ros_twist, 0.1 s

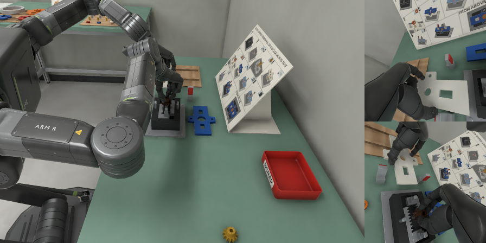R 517 14 101, 0 0 -100, 83 56 0, 10, tips 15 32 124, 24 57 125, 6 57 125, -10 41 57, -21 40 52. L 538 179 105, -1 0 -100, -94 -33 1, 45, tips 15 -6 125, 15 -88 126, 6 -45 63, -10 -43 56, -22 -42 51. Base. Camera 378 -688 557, 22 76 -62, 97 -24 4

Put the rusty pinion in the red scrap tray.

right_twist: {linear: {x: 0.000, y: 0.000, z: 0.000}, angular: {x: 0.00, y: 0.00, z: 0.00}}
right_gripper: {position: 0.000}
right_thumb: {thumb_x: 0.000, thumb_y: 0.000, thumb_z: 0.000}
right_index: {index_x: 0.000, index_y: 0.000, index_z: 0.000}
right_middle: {middle_x: 0.000, middle_y: 0.000, middle_z: 0.000}
right_ring: {ring_x: 0.000, ring_y: 0.000, ring_z: 0.000}
right_little: {little_x: 0.000, little_y: 0.000, little_z: 0.000}
left_twist: {linear: {x: 0.000, y: 0.000, z: 0.000}, angular: {x: 0.00, y: 0.00, z: 0.00}}
left_gripper: {position: 0.030}
left_thumb: {thumb_x: 0.000, thumb_y: 0.000, thumb_z: 0.000}
left_index: {index_x: 0.000, index_y: 0.000, index_z: 0.000}
left_middle: {middle_x: 0.000, middle_y: 0.000, middle_z: 0.000}
left_ring: {ring_x: 0.000, ring_y: 0.000, ring_z: 0.000}
left_little: {little_x: 0.000, little_y: 0.000, little_z: 0.000}
cmd_vel: {linear: {x: 0.000, y: 0.000}, angular: {z: 0.00}}
